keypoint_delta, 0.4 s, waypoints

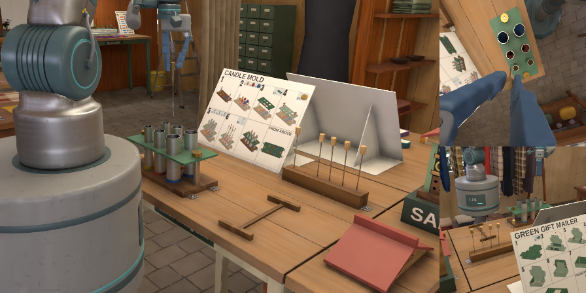R -139 196 1256, 0 100 -1, -100 0 -6, 14. Base. Camera 522, 1 33 94, 100 -3 0

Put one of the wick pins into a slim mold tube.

R476511514494501499503501500 B500500500
